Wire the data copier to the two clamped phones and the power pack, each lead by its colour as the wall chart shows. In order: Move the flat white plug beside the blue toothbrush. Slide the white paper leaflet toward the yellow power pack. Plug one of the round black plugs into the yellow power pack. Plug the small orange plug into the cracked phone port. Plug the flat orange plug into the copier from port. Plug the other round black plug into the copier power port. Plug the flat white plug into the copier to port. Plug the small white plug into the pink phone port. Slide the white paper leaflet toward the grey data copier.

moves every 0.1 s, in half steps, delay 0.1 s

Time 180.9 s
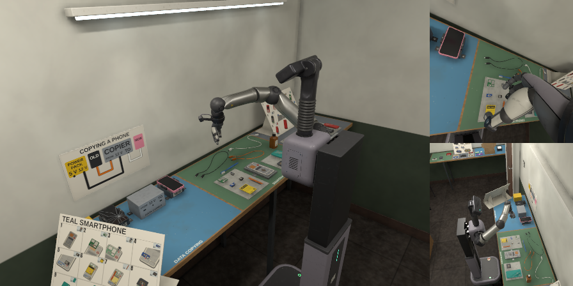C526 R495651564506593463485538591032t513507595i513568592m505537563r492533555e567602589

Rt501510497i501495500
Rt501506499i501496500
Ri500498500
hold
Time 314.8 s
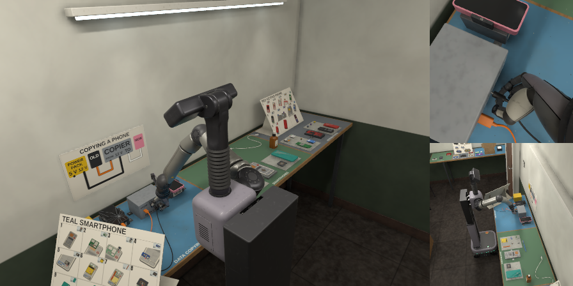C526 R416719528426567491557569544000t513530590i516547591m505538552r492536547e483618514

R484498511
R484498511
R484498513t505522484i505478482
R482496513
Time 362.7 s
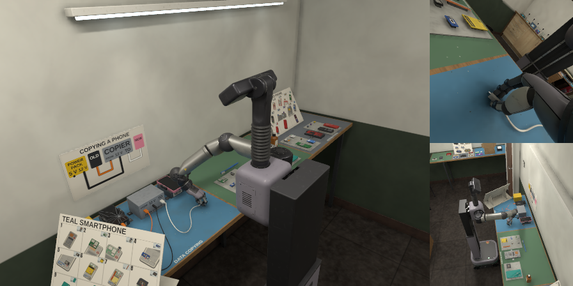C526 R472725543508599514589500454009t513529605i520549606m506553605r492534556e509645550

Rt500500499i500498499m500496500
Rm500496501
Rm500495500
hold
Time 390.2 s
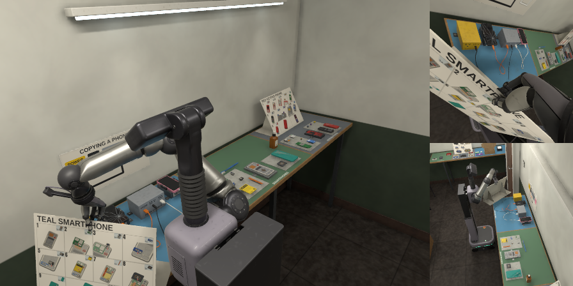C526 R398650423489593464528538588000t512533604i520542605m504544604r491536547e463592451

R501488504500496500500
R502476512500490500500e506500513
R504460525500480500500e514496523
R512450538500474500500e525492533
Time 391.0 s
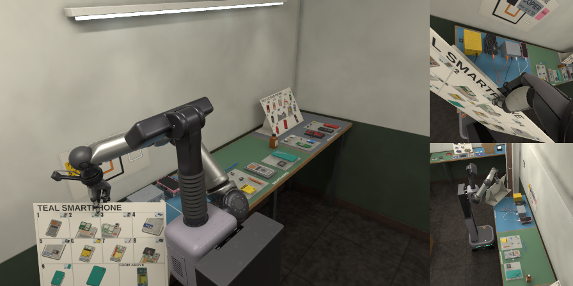C526 R404640437498593463504537593000t512533604i520542605m504544604r491536547e473590463

R566486588500464500500e582506577
R568488589500464500500e585512573
R567490586500464500500e586520569
R567490586500464500500t507533480i494481490m500487493r500501500e585526563
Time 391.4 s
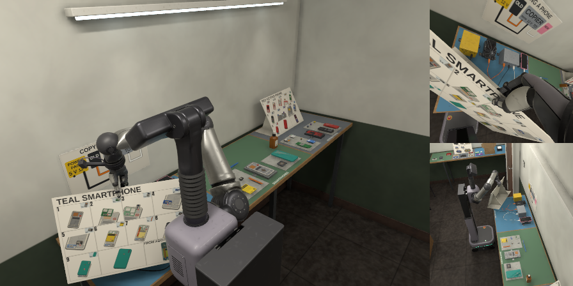C526 R417638453506593463483538591000t512533604i520542605m504544604r491536547e489592476

R567490586500464500500e584532557
R566488588500464498500e583536550
R566490588500468498500e582540544
R566492588500474498500e577542539
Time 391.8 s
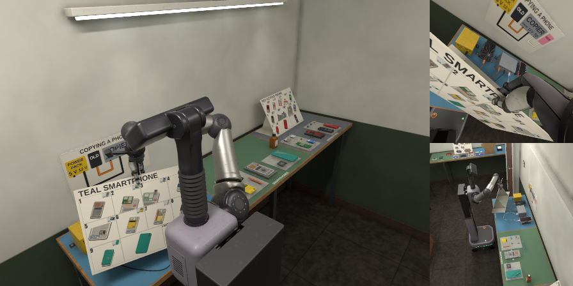C526 R429637469514593465464538585000t512533604i520542605m506544605r491537547e504598486

R564496588500480500500e574544533
R562496590500482500500e570546528
R562498590502484500500e565546521
R562498590502484498500e560544516
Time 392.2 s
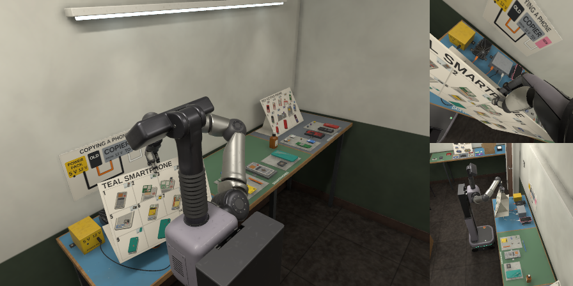C526 R441637486518593467453538580000t512533604i520542605m506544605r491537547e517606491

R562498590500484498500e555544513
R562496590500484498500
R562498590500484500500
R562498590500484500500
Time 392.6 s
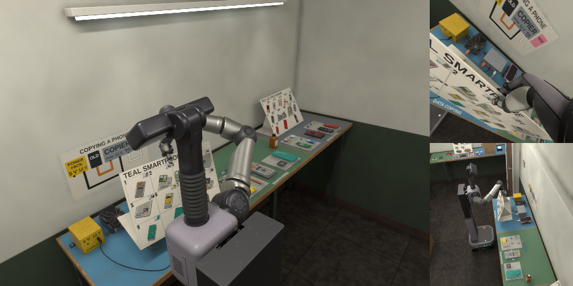C526 R451637500521593469447538576000t512533604i520542605m506544605r491537547e524612493

R562496590500484500500
R560498587500484498500
R554506576502486498500
R543516560502490498500
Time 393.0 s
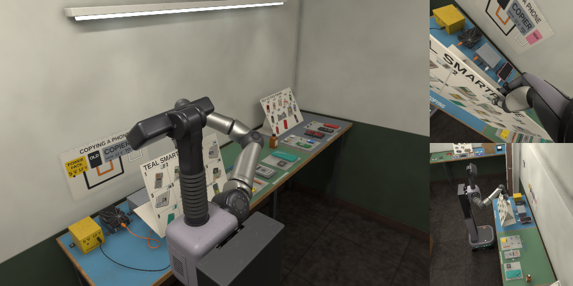C526 R462637517524593471440538570000t512533604i520542605m506544605r491537547e531618493

R526530537502494500500
R513544516500496500500
R504552503
R498556498
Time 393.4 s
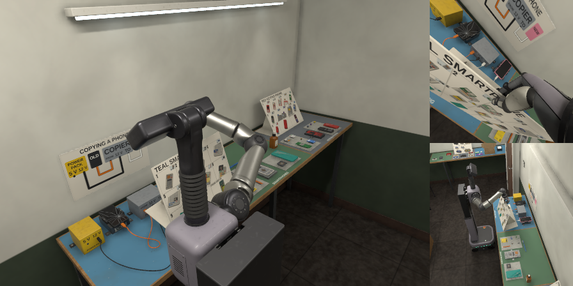C526 R467645524525593472437538568000t512533604i520542605m506544605r491537547e535623494

R498556498
R498554498
R496550499
R491544505
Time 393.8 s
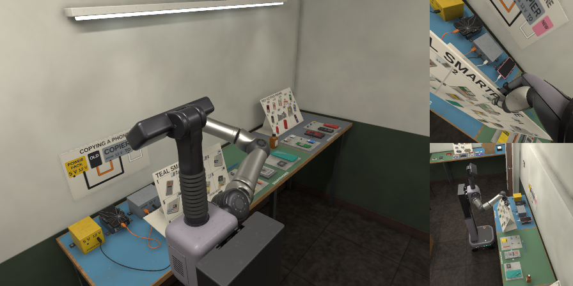C526 R467654524526593472437538568000t512533604i520542605m506544605r491537547e537627494

R482536509t508533479i494481489e493512507
R477528516
R472522520
R470518523
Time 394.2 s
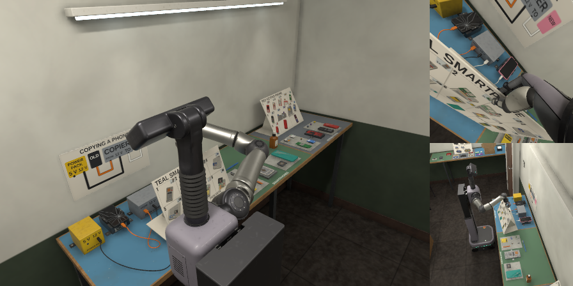C526 R463661527526593472437538568000t513534604i520542605m506544605r491537547e535628495

R470516521
R472514520
R479512515
R486508510
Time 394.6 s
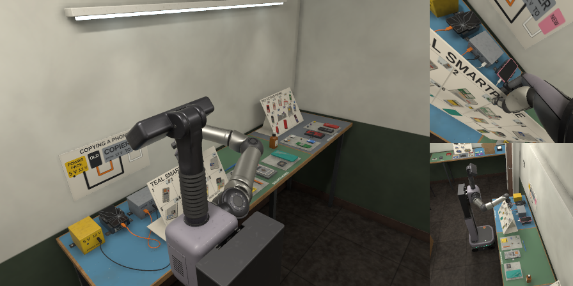C526 R458664530526593472437538567000t513534604i520542605m506544605r491537547e530626497

R493502505
R496500501
hold
hold
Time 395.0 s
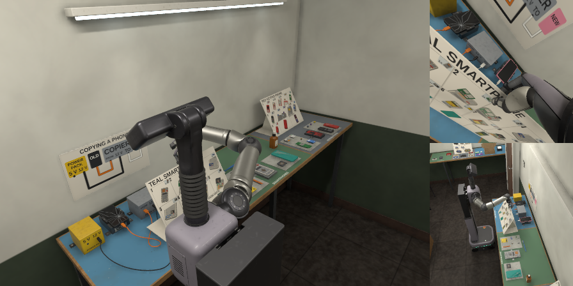C526 R457665531526593472437538568000t513534604i520542605m506544605r491537547e529626497

hold
hold
hold
R499496496
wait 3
R498498498t505525487i495485493m499490495
Rt502509497i499495498m499496498
Rt500499500i499501500m500501500
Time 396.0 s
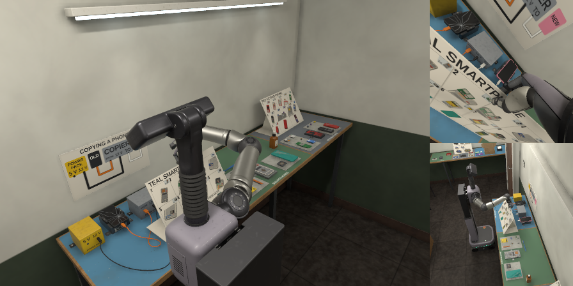C526 R457664531525593472437538568000t514533604i522543606m507544605r491537547e529626497

Rt499498500i498502500m500502500
Rt500498500i500503500m500503500
Rt500497500i500504500m500504500
Rt500488500i500514500m499511500r500499504
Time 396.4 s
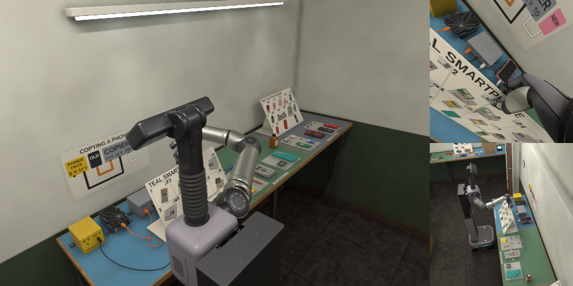C526 R457664531525593472437538568004t513530604i520546606m506548605r491537547e529626497

Rt500487500i500515500m499513500
Rt500491500r500499504
Rr501499504
Rr501499504
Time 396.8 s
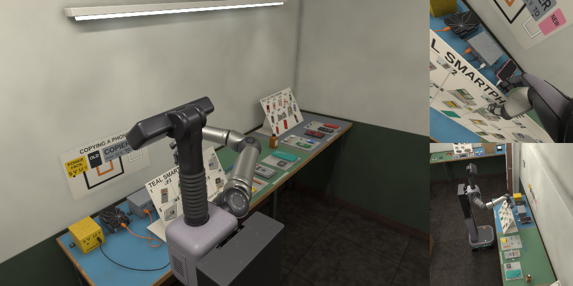C526 R457664531525593472437538568029t513519604i520561606m505560605r491535552e529626497

Rr500499504
Rr500499502
hold
hold
R498492500t500493500i499507499m500507500
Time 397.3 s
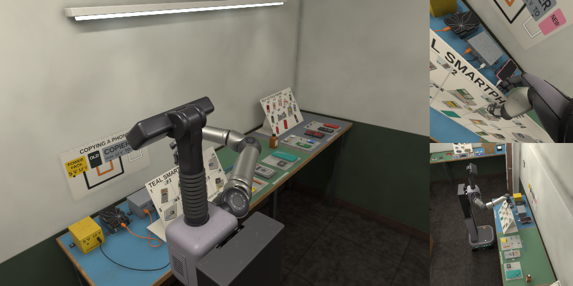C526 R457664531525593472437538568030t513518604i520561606m505561605r492534555e529626497

R493484503
R488470510i500505500
R481456515
R479444519
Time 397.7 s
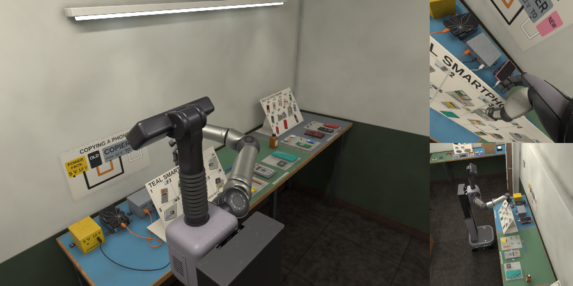C526 R456661532525593472437538568043t513512604i520568605m505568605r492534555e527625497

R481438519
R493438507
R510436489
R534436465
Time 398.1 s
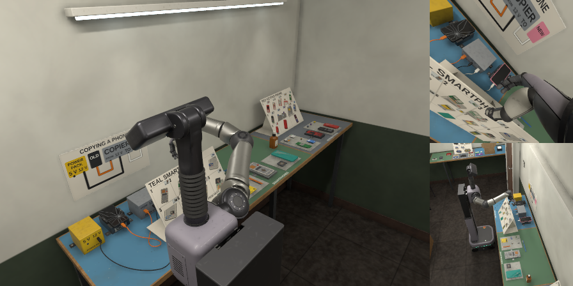C526 R454651535526593472437538568044t513511604i520568605m505568605r492534555e521620497

R556438446
R565442438e559512486
R563446438e553516487
R549458451
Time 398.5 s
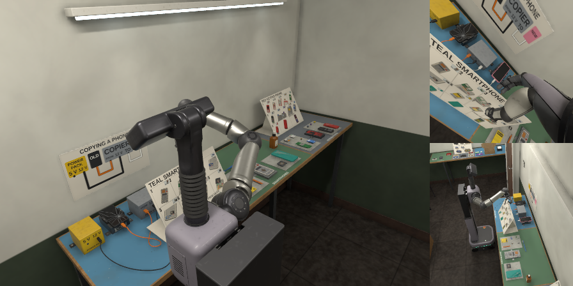C526 R464639525525593473436537568044t513511604i520568605m505568605r492534555e531620494

R532472465
R517486481
hold
hold
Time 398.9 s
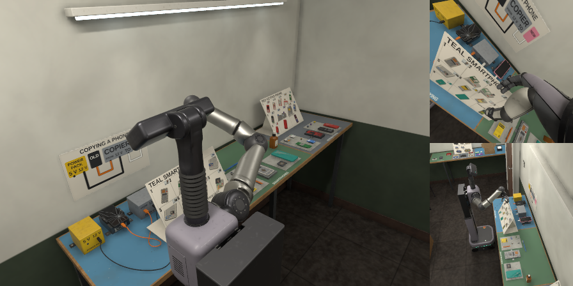C526 R469636521525593473437537568044t513511604i520568605m505568605r492534555e534621493

hold
hold
hold
hold
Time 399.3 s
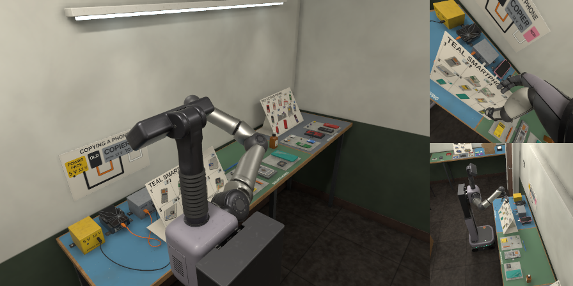C526 R469636521525593472437538568044t513511604i520568605m505568605r492534555e534621493

hold
hold
R498498498
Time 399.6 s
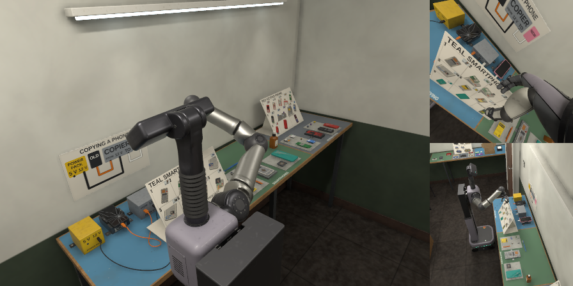C526 R469636521525593472437538568044t513511604i520568605m505568605r492534555e534621493

done
